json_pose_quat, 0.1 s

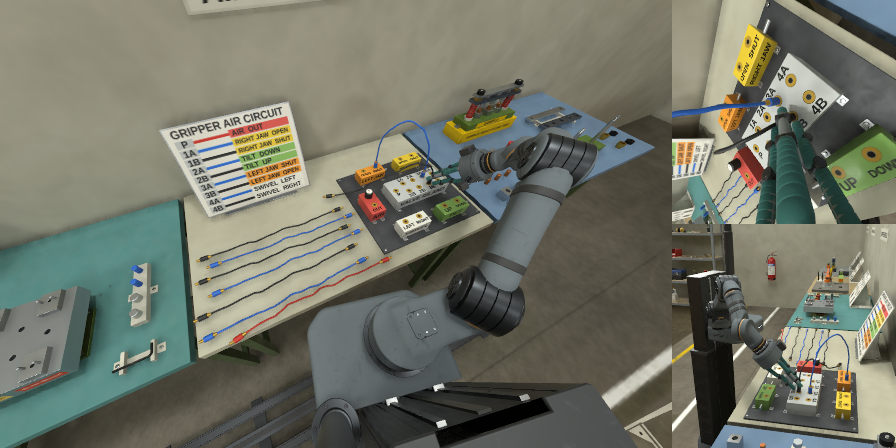R 564 -366 94, 56 32 -76, 8 -94 -33, 25. Base. Head -13 55. Camera 10 153 715, 56 -13 -82, -22 -98 0
{"arm": {"position": [0.564, -0.366, 0.094], "rotation": [0.175, -0.938, 0.011, -0.299], "gripper": 0.025}, "base": [0.000, 0.000, 0.000], "head": [-0.221, 0.961]}

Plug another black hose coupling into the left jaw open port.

{"arm": {"position": [0.561, -0.367, 0.097]}}
